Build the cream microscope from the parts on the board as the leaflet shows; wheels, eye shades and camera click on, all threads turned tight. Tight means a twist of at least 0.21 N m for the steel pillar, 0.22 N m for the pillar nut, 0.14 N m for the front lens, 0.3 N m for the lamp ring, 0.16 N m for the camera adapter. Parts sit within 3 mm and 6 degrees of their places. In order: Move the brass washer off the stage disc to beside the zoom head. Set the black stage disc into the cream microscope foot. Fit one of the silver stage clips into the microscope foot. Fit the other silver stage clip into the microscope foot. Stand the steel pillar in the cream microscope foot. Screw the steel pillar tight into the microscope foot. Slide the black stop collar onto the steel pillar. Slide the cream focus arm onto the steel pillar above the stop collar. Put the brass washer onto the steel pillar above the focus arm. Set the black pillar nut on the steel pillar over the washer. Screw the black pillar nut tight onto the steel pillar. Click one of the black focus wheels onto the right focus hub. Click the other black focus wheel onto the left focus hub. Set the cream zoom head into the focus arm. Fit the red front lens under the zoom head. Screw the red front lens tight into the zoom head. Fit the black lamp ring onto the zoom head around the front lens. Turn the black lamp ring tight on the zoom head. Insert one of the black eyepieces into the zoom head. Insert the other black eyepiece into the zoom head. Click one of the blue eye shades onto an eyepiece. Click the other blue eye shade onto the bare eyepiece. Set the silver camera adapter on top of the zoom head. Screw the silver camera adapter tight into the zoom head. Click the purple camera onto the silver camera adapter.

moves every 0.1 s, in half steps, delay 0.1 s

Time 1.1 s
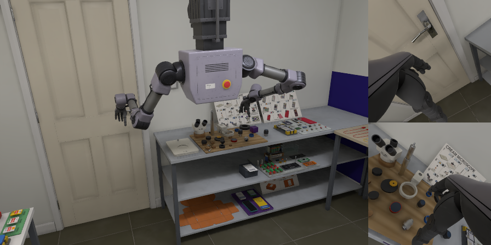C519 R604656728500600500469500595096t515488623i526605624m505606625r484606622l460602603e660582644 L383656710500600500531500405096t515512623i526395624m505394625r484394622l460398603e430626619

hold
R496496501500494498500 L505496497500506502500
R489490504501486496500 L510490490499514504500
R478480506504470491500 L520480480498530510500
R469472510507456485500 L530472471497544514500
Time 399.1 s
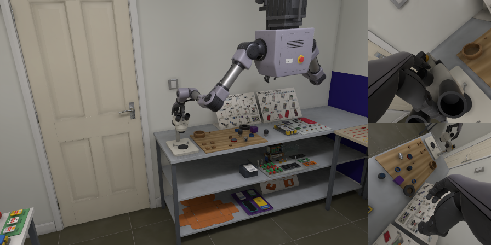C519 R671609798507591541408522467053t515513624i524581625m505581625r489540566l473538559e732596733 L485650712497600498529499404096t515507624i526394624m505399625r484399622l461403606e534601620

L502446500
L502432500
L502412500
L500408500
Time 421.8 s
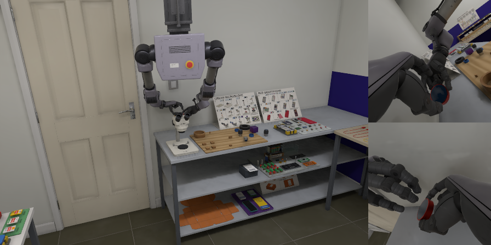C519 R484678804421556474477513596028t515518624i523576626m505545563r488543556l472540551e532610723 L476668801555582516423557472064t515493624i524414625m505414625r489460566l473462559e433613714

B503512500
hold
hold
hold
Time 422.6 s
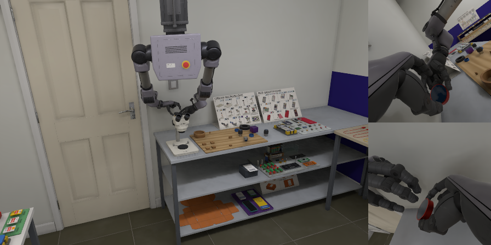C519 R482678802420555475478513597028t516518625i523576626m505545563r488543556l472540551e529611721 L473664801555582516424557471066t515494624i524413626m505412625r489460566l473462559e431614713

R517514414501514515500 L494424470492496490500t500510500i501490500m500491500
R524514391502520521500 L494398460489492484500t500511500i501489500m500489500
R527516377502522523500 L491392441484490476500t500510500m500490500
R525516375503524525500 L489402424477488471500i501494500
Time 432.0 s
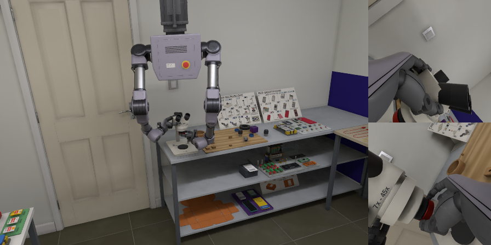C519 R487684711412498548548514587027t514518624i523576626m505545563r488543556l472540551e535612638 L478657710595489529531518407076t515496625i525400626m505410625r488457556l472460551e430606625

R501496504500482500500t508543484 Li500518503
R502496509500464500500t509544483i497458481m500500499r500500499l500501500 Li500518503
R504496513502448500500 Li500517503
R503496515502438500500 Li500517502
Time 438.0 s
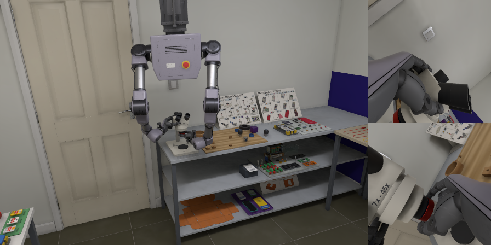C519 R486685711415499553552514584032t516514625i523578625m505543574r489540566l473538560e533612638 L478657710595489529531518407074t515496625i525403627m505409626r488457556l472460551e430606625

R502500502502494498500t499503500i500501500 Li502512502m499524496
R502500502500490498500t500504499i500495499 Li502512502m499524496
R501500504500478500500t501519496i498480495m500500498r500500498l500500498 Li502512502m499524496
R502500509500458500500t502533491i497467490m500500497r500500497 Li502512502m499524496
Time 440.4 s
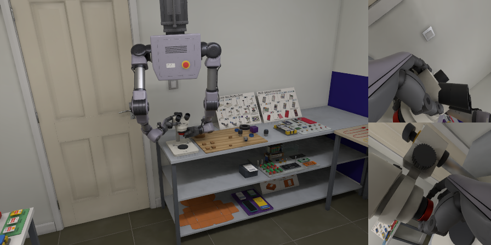C519 R486685713426501433434513574031t515515624i523578626m505544565r488542558l473539553e541622671 L478657710595489529531518407074t515496625i525403627m505409626r488457556l472460551e430606625

R506496483498602502500 Li502512502m499524496
R502498482499604504500 Li502512502m499524496
R498500479499604504500m500499503r500499503l500499502 Li502512502m499524497
R496502481498598502500m500500506r500499505l500499504 Li502512502m499524497
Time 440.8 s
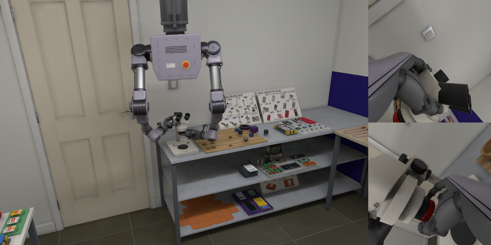C519 R486684712400499502502512599036t514512624i524581626m505544565r488542558l473539553e541615643 L478657710595489529531518407074t515495625i525403627m505409626r488457556l472460551e430606625

R495502485498584500500m500500506r500499505l500499505 Li502512502m499524496
R498504491498562500500m500500505r500499505l500500504 Lt503456492i502512502m499525496
R499502496498532500500m500500503 Li502512502m499525496
Rm500500502 Li502512502m499525496
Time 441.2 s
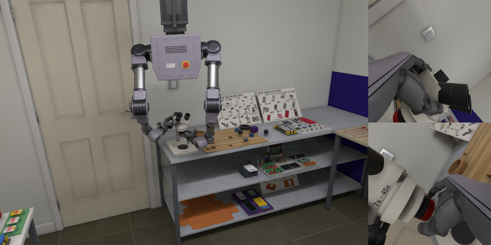C519 R486685711415500552551513585036t514511624i524581626m505544572r489541564l473538558e533612638 L478657710595489529531518407074t515495625i525402626m505409626r488457556l472460551e430606625

Rl500500501 Li502512502m499525496
Rm500500501 Li502512502m499525496
R500502502500498502500t501503500i500497500r500500501 Li502512502m499525496
Rt501505500i500495500 Li502512502m499525496
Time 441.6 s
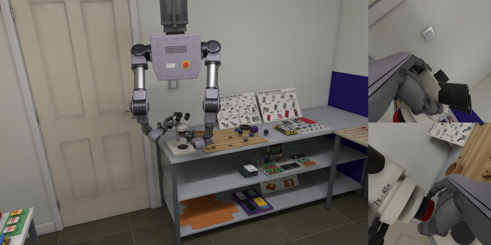C519 R486685711415499553552514584036t515512624i524581626m505544574r489540566l473538559e533612638 L478657710595489529531518407074t515495625i525403626m505409626r488457556l472460551e430606625

R500500502500498502500 Li502512502m499525496
R498500502500496502500t500504500i500496500 Li502512502m499525496
R500500502500494500500t500503500i500495499 Li502512502m499525496
R502500502500490500500t501517497i499481496m500500498r500500498l500500498 Li502512502m499525496
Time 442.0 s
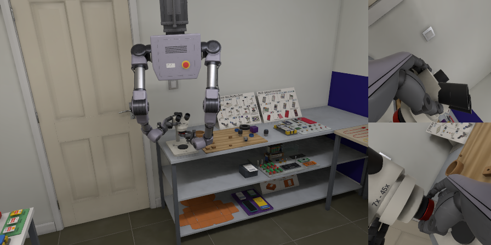C519 R486685711414499551550514585030t515516624i523577626m505544574r489540566l473538559e534612639 L478657710595489529531518407074t515495625i525403626m505409626r488457556l472460551e430606625

R501500504500478500500t502530493i497470491m500500497r500500497 Li502512502m499525496
R502500509502458500500m500500497l500500497 Li502512502m499525496
R504498513502434500500t503526494i498473492m500500497r500500497 Li502512502m499525496
R503498517502414498500t502521495i498478494m500500497r500500497l500500498 Li502512502m499525496
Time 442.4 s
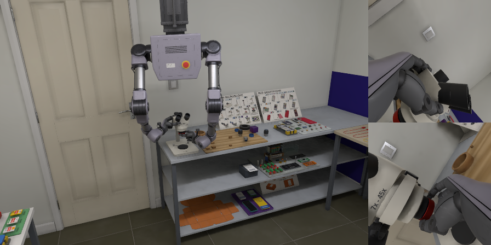C519 R486685712402498522521514597026t514518624i523575625m505544571r489540563l473538557e540614642 L478657710595489529531518407074t515495625i525403626m505409626r488457556l472460551e430606625

R500500520502406498500t503516497i499482496m500500497l500500498 Li502512502m499525496
R496500520502402498500t502512498i499486497m500500497r500500497l500500498 Li502512502m499525496
R494500519502402498500t502509499i499490499m500500497l500500498 Li502512502m499525496
R490502518502398498500t501508499i499491499m500500497r500501497l500501498 Li502512502m499525496
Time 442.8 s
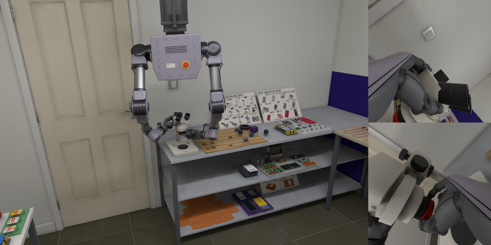C519 R486685713412498452452513587028t515516624i523575625m505544567r489540560l473538554e543621665 L478657710595489530531518407074t515495625i525403626m505409626r488457556l472460551e430606625

R487500514502406498500i499492499m500500497r500501497l500501498 Li502512502m499525496
R487500512502420498500t499508499 Li502512502m499525496
R493498507502440500500i500493499m500501499r500501499l500501499 Li502512502m499525496
R495498503502470500500 Li502512502m499525496
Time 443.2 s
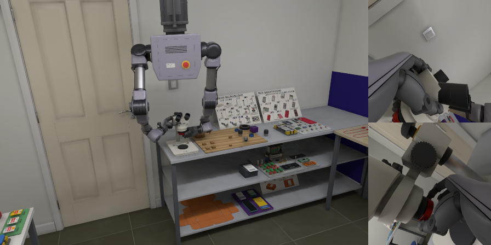C519 R486685713453499412412513547029t515516624i523575626m505544564r488542557l473539552e533620697 L478657710595489530531518407074t515495625i525403626m505409626r488457556l472460551e430606625

R498498502t500510499i499492499 Li502512502m499525496
Li502512502m499525496
Rm500500499 Li502512502m499525496
Rt500505499i499495499 Li502512502m499525496
R500500500500504502500t500501500i500499500m500500501 Li502512502m499525496
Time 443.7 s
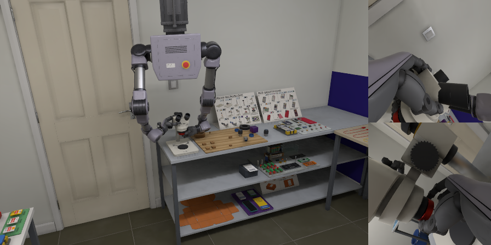C519 R486685713457500410411513543029t515516624i523575626m505545564r488542557l472540552e532620699 L478657710595489530531518407074t515495625i525403626m505409626r488457556l472460551e430606625

R502500498500520502500t500499500i500501500m500500501 Li502512502m499525496
R507500495500544500500 Lt502455491i502512502m499525496
R510502490498566500500t500499500i500501500 Li502512502m499525496
R509500486498586502500i500501500 Li502512502m499525496
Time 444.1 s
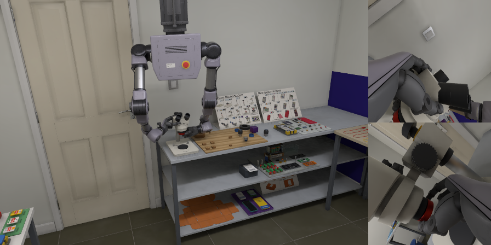C519 R486685713438500422422513562032t515514624i523577626m505545564r488542557l472540552e538622681 L478657710595489529531518407074t515495625i525403626m505409626r488457556l472460551e430606625

R509498484498600502500t500496500i500504500 Li502512502m499525496
R506498479498604502500 Li502512502m499525496
R502498480500604502500t500498500m500499502r500499502l500499502 Li502512502m499525496
R498500481498604502500m500499505r500499505l500499504 Li502512502m499525496
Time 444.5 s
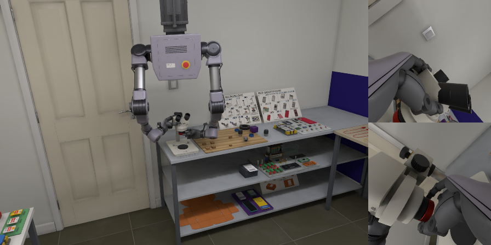C519 R486685712402499481482513597037t515511624i524580626m505545564r488542557l472540552e543617649 L478657710595489529531518407074t515495625i525403626m505409626r488457556l472460551e430606625

R498502481496600501500t500501500m500500506r500498506l500498505 Li502512502m499525496
R497504483496584501500m500500506r500499506l500499505 Li502512502m499525496
R498502491498560500500m500500505r500499504 Li502512502m499525496
R497502495500530500500r500500503l500500502 Li502512502m499525496
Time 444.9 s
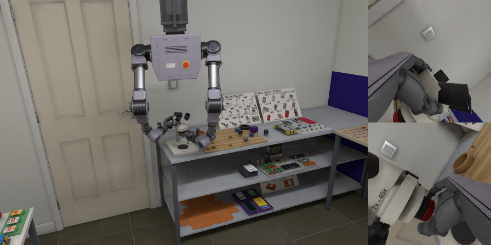C519 R486685711411499545545514588036t515512624i524581626m505544571r489540564l473538558e534612638 L478657710595489529531518407074t515495625i525403626m505409626r488457556l472460551e430606625

R498502498500510500500l500500501 Li502512502m499525496
R500500502m500500501 Li502512502m499525496
Li502512502m498525496
Li502512502m498525496
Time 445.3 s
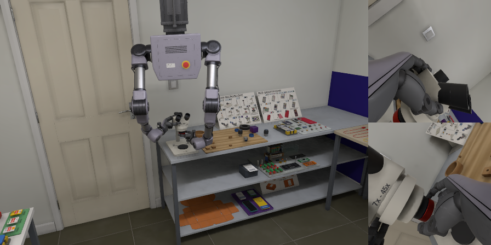C519 R486685711415499553552514584036t515512624i524581626m505544574r489540566l473538559e533612638 L478657710595489529531518407074t515495625i525403626m505409626r488457556l472460551e430606625

R500500500t500501500i500499500 Li502512502m498525496
R500500500500498500500t500504500i499495500 Li502512502m498525496
R502498500 Li502512502m498525496
R502498500500498500500t500504500i499495500 Lt503455491i502512502m498525496
R500500500500496500500t500504500i500499500 Li502512502m498525496
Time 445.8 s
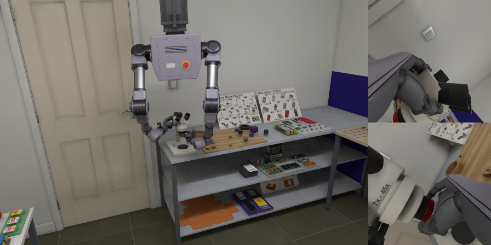C519 R486685711415499552551514585031t515515624i523577626m505544574r489540566l473538559e533612638 L478657710595489529531518407074t515495625i525403626m505409626r488457556l472460551e430606625

R502500500500492500500t501509499i499489498m500500499r500500499 Li502512502m498525496
R502500502500486500500t502521496i498477494m500500497r500500497l500500498 Li502512502m498525496
R503500507500468500500t502528493i497470491 Li502512502m498525496
R504500511502446500500t502523495i498474493m500500497r500500497l500500497 Li502512502m498525496
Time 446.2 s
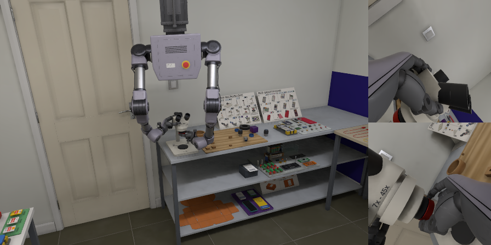C519 R486685711410499544544514589027t515518624i523576626m505544572r489540564l473538558e536612639 L478657710595489529531518407074t515495625i525403626m505409626r488457556l472460551e430606625

R503498515502424500500t502520496i498477494m500500497r500500497 Li502512502m498525496
R500498518502408498500t502517497i498481496m500500497l500500498 Li502512502m498525496
R498500520502404498500t502512498i499485497m500500497r500500497l500500498 Li502512502m498525496
R496500520500400498500t502509499i499488498m500500497r500501497l500500498 Li502512502m498525496
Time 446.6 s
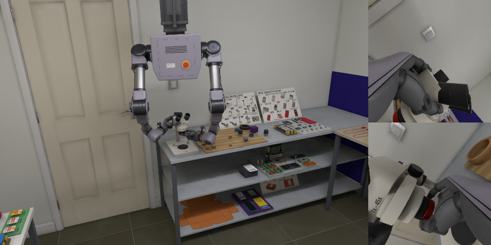C519 R486684712401498486486513598027t514518624i523575626m505544569r489540561l473538556e544619654 L478657710595489530531518407074t515495625i525403626m505409626r488457556l472460551e430606625

R493500517500400498500t501508499i499490499m500500497l500501498 Li502512502m498525496
R489502516502404498500t501507499i499491499m500500497r500501498l500501498 Li502512502m498525496
R492500511502430498500t500507499i499492499r500501499 Li502512502m498525496
R495498505502458500500t500506499i500493499m500501499l500501499 Li502512502m498525496
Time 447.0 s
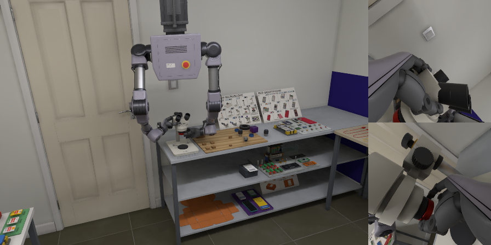C519 R486685714433499426426513566029t515515624i523574626m505544565r488541558l473539553e538622683 L478657710595489530531518407074t515495625i525403626m505409626r488457556l472460551e430606625

R498500502502472500500t500506499i500495499 Li502512502m498524496
R496500501502478500500t500506500i499492499m500500501r500500501 Li502512502m498525496
R495500503500478500500t500508499i499490498 Li502512502m498525496
R497500504500478500500t500511499i499487498m500500499r500501500 Li502512502m498525496
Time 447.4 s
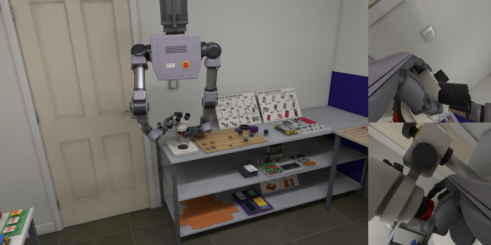C519 R486685713450499414414513550029t515516624i523576626m505544565r488542558l472539552e533621695 L478657710595489530531518407074t515495625i525403626m505409626r488457556l472460551e430606625

R498498502502486500500i499488498r500501499l500501499 Li502512502m498525496
Ri499489498r500501498 Li502512502m498525496
Rt501509499i499490498 Li502512502m498525496
Rt500508499i499491499 Li502512502m498525496
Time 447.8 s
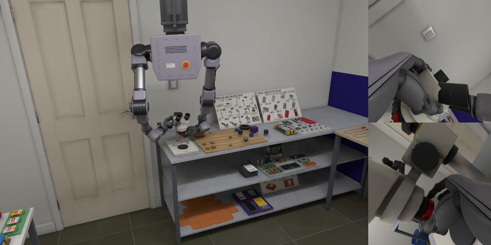C519 R486685713457500410410513543029t515517624i523575626m505545564r488543556l472540551e532620699 L478657710595489529531518407074t515495625i525403626m505409626r488457556l472460551e430606625

Rt500506499i499493499 Li502512502m498525496
R502500500500502500500t500502500i500497500 Li502512502m498525496
R502500498500510500500t500499500i500500499 Li502512502m498525496
R505502497500530500500i500501500 Li502512502m498525496
R507502493500554500500t500499500 Li502512502m498525496
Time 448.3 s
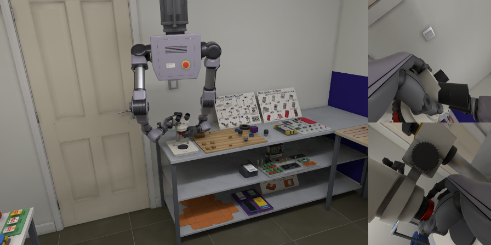C519 R486685714448500415415513552031t515515625i523577625m505545564r488543556l472540551e534621692 L478657710595489529531518407074t515495625i525403626m505409626r488457556l472460551e430606625

R511500488498578502500i500501500 Li502512502m498525496
R511498484498596502500t500498500i500502500 Li502512502m498525496
R510498482500602502500t500496500i500504500 Li502512502m498525496
R506498481500604502500t500497500 Li502512502m498525496
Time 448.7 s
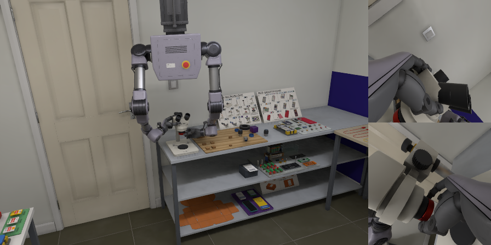C519 R486685712407500463464513592034t514513625i523579626m505545563r488543556l472540551e544620658 L478657710595489529531518407074t515495625i525403626m505409626r488457556l472460551e430606625

R500498482498604502500m500500502r500499502l500499501 Li502512502m498525496
R498500481498604502500m500499505r500499505l500499504 Li502512502m498525496
R495502483498592502500m500498507r500497507l501498506 Li502512502m498525496
R496504487498576502500m500499507r500498507l501498506 Li502512502m498525496
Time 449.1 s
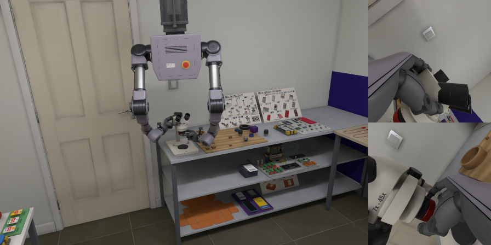C519 R486684711406499533533513593036t514511625i524581626m505543568r488541561l473539555e538613639 L478657710595489529531518407074t515495625i525403626m505409626r488457556l472460551e430606625

R497504493498546500500m500500505 Li502512502m498525496
R498502500498518500500t501501500m500501504r500500503l500500502 Li502512502m498525496
Rl500500501 Li502512502m498525496
Rl500500501 Li502512502m498525496
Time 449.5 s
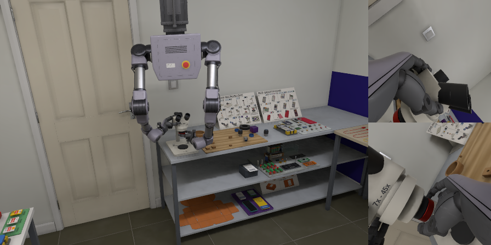C519 R486685711415500552551514585036t515512625i524581626m505544574r489540566l473538559e533612638 L478657710595489529531518407074t515495625i525403626m505409626r488457556l472460551e430606625

Ri500499500 Li502512502m498525496
R500500500500502500500t500504500i500495500 Li502512502m498525496
Li502512502m498525496
Rt500504500i500495500 Li502512502m498525496
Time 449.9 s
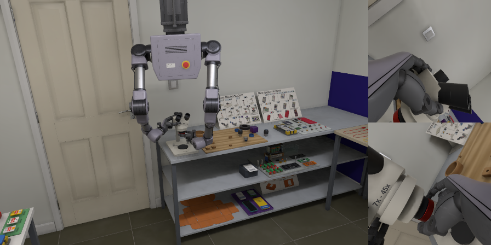C519 R486685711415500553552514584032t515514625i523578626m505544574r489540566l473538559e533612638 L478657710595489529531518407074t515495625i525403626m505409626r488457556l472460551e430606625

R500498502500498500500t500504500i500499500 Li502512502m498525496
R500500502500492500500t500504499i499494499 Li502512502m498525496
R502500502502486500500t501517497i498481496m500500497r500500498l500500498 Li502512502m498525496
R503500507502466500500t502529493i497469491r500500497 Li502512502m498525496
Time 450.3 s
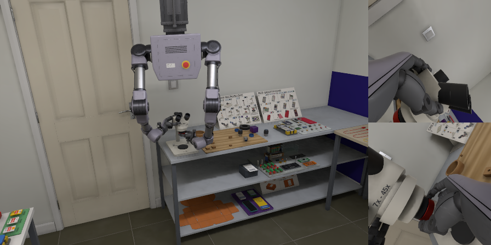C519 R486684711412499548547514587028t515517624i523576626m505544574r489540565l473538559e534612638 L478657710595489529531518407074t515495625i525403626m505409626r488457556l472460551e430606625

R502498511500444500500i498471491m500500497l500500497 Lt504455491i502512502m498525496
R503498515502424500500t503524494i498473492m500500497r500500497 Li502512502m498525496
R500500518502410500500t503520496i498478495m500500497r500500497l500500498 Li502512502m498525496
R500500520500404498500t503515497i499482496m500500497l500500498 Li502512502m498525496
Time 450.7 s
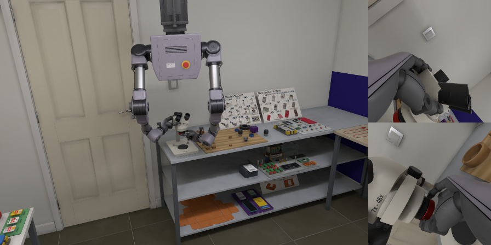C519 R486684712400498497497513599027t514518624i523575625m505544569r489540561l473538556e543616647 L478657710595489530531518407074t515495625i525403626m505409626r488457556l472460551e430606625

R496500520503400496500t502512498i499486497m500500497r500500497l500500498 Li502512502m498525496
R492500519502398498500t502509499i499489498m500500497l500500498 Li502512502m498525496
R489502516502400498500t501508499i499491499m500500497r500501497l500501498 Li502512502m498525496
R487500514502412498500t501508499m500500497l500501498 Li502512502m498525496
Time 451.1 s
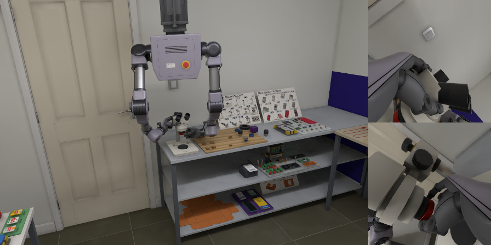C519 R486685713428499431431513571028t516516624i523575625m505544566r488540558l473538554e539622678 L478657710595489530531518407074t515495625i525403626m505409626r488457556l472460551e430606625

R490498510502428500500t500510499i499490499 Li502512502m498525496
R495498503500456500500m500501498r500501499l500501499 Lt503455491i502512502m498524496
R498498502l500501499 Li502512502m498525496
R498500500502496500500t501508499i499492498r500501499 Li502512502m498524496
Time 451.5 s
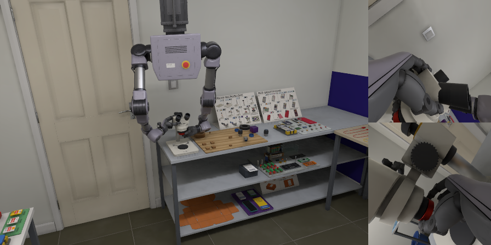C519 R486685714456499410411514544029t515517624i523575626m505545563r488542557l472539552e532620698 L478657710595489530531518407074t515495625i525403626m505409626r488457556l472460551e430606625

Rt501506500i499493499m500500501r500501500 Li502512502m498525496
Rt501504499i500495499r500500501 Li502512502m498525496
R500500500500504500500t500502500i500498500 Li502512502m498525496
R502500498500510500500t500501500i500500501m500500499r500499500 Li502512502m498525496
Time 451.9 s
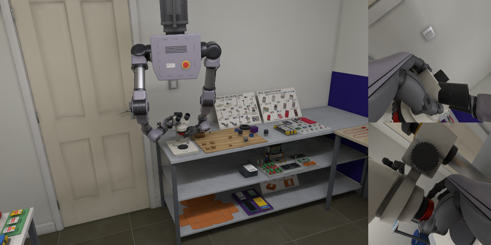C519 R486685714455500411411513544030t515515624i523575626m505545564r488542557l472539552e532620697 L478657710595489529531518407074t515495625i525403626m505409626r488457556l472460551e430606625

R505500495500532500500t500501500i500501500 Li502512502m498525496
R507500493500556502500t500499500r500500499 Li502512502m498525496
R509500486500578502500i500501500 Li502512502m498524496
R509498486500594502500t500498500i500502500 Li502512502m498525496
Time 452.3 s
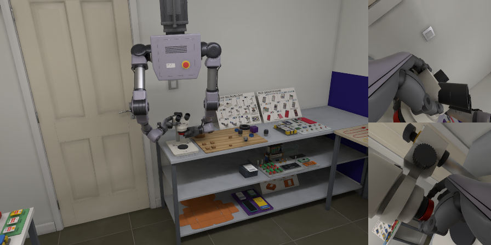C519 R486685713426500433434513574032t515514624i523577626m505545563r488542556l472539551e540622675 L478657710595489529531518407074t515495625i525403626m505409626r488457556l472460551e430606625

R510498482498602502500t500496500i500505500m500499503r500499502l500499502 Li502512502m498524496
R506498481498606502500t500497500m500499506r500499505l500499504 Li502512502m498525496
R500500482498604502500t500499500i500502500r500498506l500499505 Li502512502m498525496
R496502481498600502500m500500506r500499506l500499505 Li502512502m498525496
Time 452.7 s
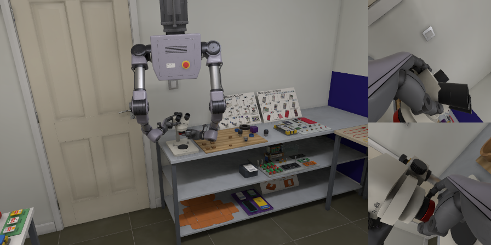C519 R486684712400499502502513599036t515511624i524582626m505544568r489541561l473538555e542615645 L478657710595489529531518407074t515495625i525403626m505409626r488457556l472460551e430606625

R495502483498590502500m500500506r500499505l500499504 Li502512502m498525496
R496502487498576502500 Li502512502m498525496
R497502493498546500500r500500502 Li502512502m498525496
R498502498m500500501l500500501 Li502512502m498525496
